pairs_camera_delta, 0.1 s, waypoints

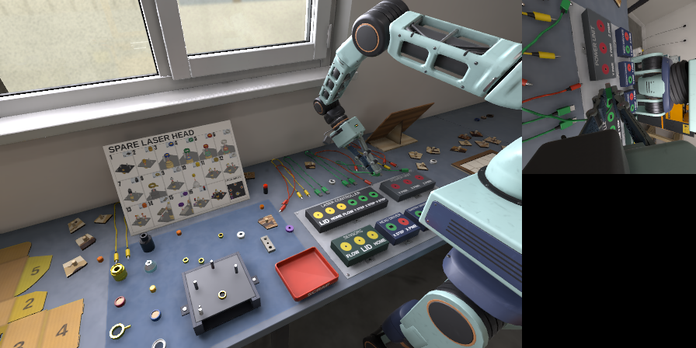R 382 -18 880, 54 83 -11, 36 -35 -86, 13. Base. Camera 587, -4 -82 -57

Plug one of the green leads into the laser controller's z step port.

position x=-28 y=+22 z=-31 rotation rx=-22.8 ry=-29.9 rz=+9.6 grip=-13 | base forward=+0 left=+0 turn_left=+0.0
